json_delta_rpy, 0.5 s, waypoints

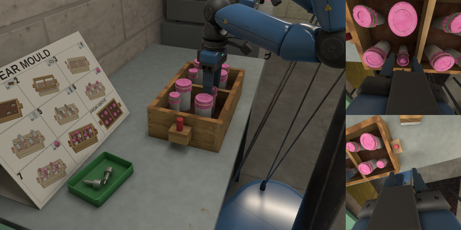R 322 -63 225, 11 7 -99, 28 -96 -4, 47. L 248 201 137, 0 0 -100, 26 -97 0, 47. Base. Camera -207 852 555, 57 -60 -55, -73 -69 0

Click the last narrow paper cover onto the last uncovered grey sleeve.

{"right": {"position": {"x": 0.0, "y": -0.1, "z": -0.2}}, "left": {"position": {"x": 12.2, "y": 23.5, "z": 34.0}, "rotation": {"roll": 0.9, "pitch": -1.8, "yaw": 0.5}}}
